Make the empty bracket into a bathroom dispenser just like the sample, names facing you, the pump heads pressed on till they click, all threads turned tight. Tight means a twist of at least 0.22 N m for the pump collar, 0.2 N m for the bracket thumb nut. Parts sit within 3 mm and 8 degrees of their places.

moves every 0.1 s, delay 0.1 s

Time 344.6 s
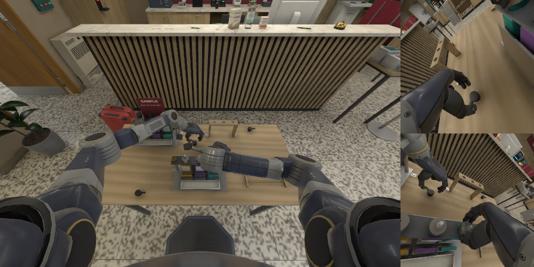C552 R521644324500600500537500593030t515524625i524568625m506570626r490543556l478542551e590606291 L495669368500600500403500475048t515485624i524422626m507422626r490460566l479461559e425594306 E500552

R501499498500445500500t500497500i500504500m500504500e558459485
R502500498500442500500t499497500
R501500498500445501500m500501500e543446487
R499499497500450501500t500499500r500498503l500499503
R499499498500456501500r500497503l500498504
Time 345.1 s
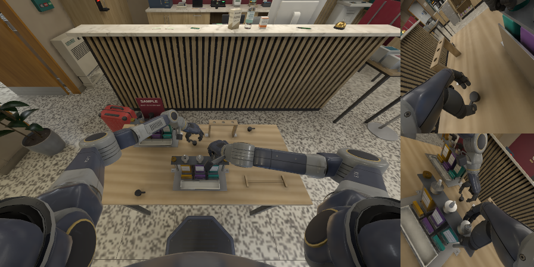C552 R521644324501600500442501582038t515520625i524573625m506574626r490542556l478542551e613580286 L495669368500600500403500475048t515485624i524422626m507422626r490460566l479461559e424594306 E500552

R499498500500465502500
R500498500500473502500r500500502l501500502
R500499500500477501500l501500501
R500499501500478500500t500501500r500500502l501500502e496493506
R499499501500476500500r500500502e503527496
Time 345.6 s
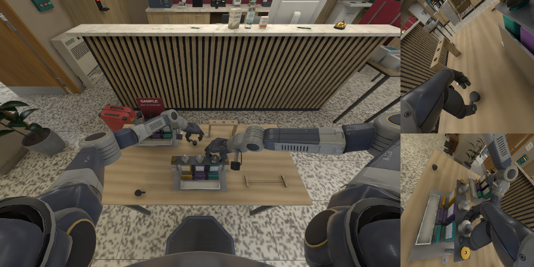C552 R521644324501600500407501536038t515520625i524573625m506573626r490540560l478540556e612559292 L495669368500600500403500475048t515485624i524422626m507422626r490460566l479461559e425594306 E500552

R499499499500469501500m500499500e503552491
R500499498500463501500r500500502l500500501e493553497
R500500499500459500500r500500502l500500502
R499500499501452499500r500500502
R499500499501445500500r500500502e462503534
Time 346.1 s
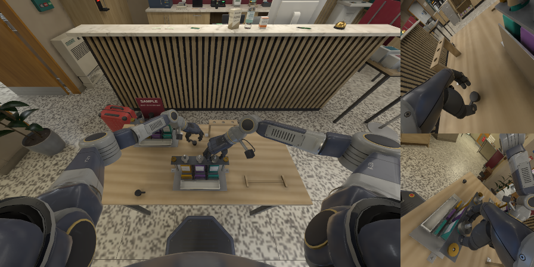C552 R521644324500600500404500470037t515521625i524573625m506573626r490540563l478540558e606580294 L495669368500600500403500475048t515485624i524422626m507422626r490460566l479461559e424594306 E500552

R499500499500442500500r500500502
R499499499500442499500e449491536
R500499499501442499500l500499501e447483533
R500500499501447499500e452484525
R500500500501468499500
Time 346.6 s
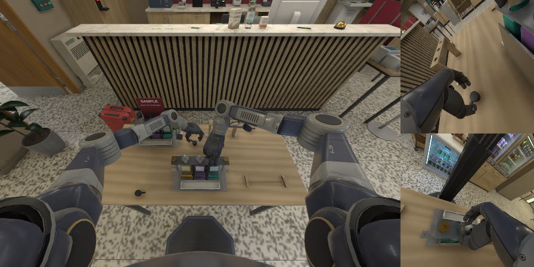C552 R521644323499600500482500402037t515521625i524573625m506572626r490540565l478539559e582574311 L495669368500600500403500475048t515485624i524422626m507422626r490460566l479461559e425594305 E500552

hold
hold
Rl501500500
hold
Rt500502500i500499500m500498500
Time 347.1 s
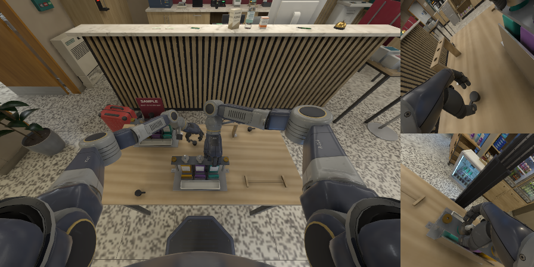C552 R521644324500600500500500400037t515521625i524573625m506572626r490540566l479539560e579574312 L495669368500600500403500475048t515485624i524422626m507422626r490460566l479461559e425594306 E500552

R500499498t500506500i500495500m500494500
R500499498500501500500
R500499499500502500500t500502500i500495500m500494500
R500500499500503500500t500500499i500495500m500499499
R500500499500517500500t500508498i500497499m500495498e511502496
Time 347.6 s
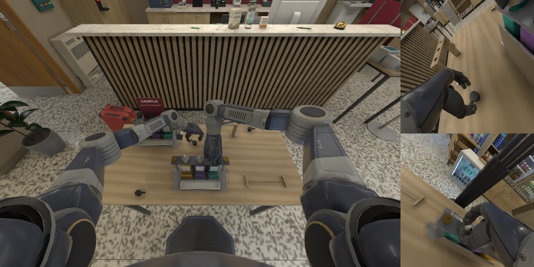C552 R521644324500600500498500400031t515523625i524568626m506568627r490540566l479539560e580574312 L495669368500600500403500475048t515485624i524422626m507422626r490460566l479461559e425594306 E500552

R500500499500540500500t501520495i499495498m500492496r500501498l500500498
R501500499500554500500t502526493i498492497m500489496r500500497e546508476
R501499499500557501500t503521495i498492498m500490497l501500497
R501499498500558500500r500500497l501501497e546504467
R500499499500558500500t503522493i499490497m500488495r500500497
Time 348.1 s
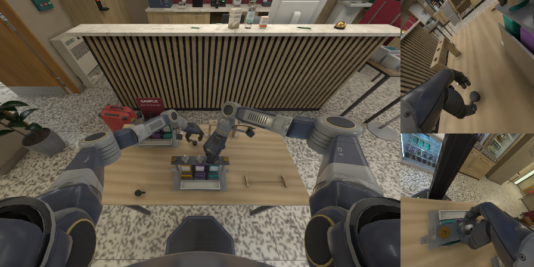C552 R521644323500600500424500435028t515525624i524568625m506568626r490540563l479539557e602577299 L495669368500600500403500475048t515485624i524422626m507422626r490460566l479461559e424594305 E500552

R500499499501552501500t503525492i498488497m500486495l500500498e533491471
R499499499501542501500t503526492r500500497l500500498
R500500499500537500500i498488497l500500498e513472492
R500500499500534500500t503524493r500501497l500501498
R500499498500530500500t503524492l500501498e503480499
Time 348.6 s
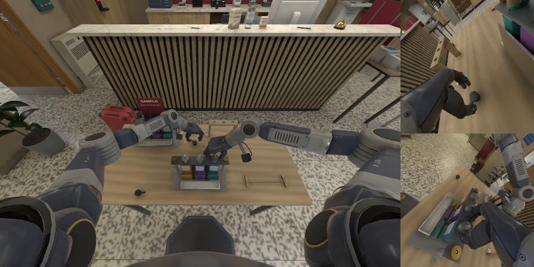C552 R521644324500600500401500517027t515526624i524568625m506568626r490540559l479540554e613566290 L495669368500600500403500475048t515485624i524422626m507422626r490460566l479461559e425594306 E500552

R500499497500528500500t503522493i498489497m499488495l500501498e503503495
R499500498500528500500t503518495i498492498m499490496r499501498
R499500499500530500500l500501499
R500500499500537500500t503521494i499490497m500489496r499501499
R500499499500544500500t503524493i499489497m500488496r500502499
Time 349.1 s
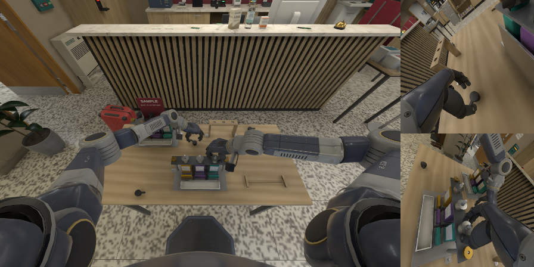C552 R521644323500600500425500567028t515525624i523568625m505568625r490542556l478541551e614579284 L495669368500600500403500475048t515485624i524422626m507422626r490460566l479461559e425594306 E500552

R500499500500550499500t503526491i498487496m500486495e472557502
R499499500500554499500r500501500
R499499500500557499500e445547518
R500499500500559499500
R500500498500544498500e451526513
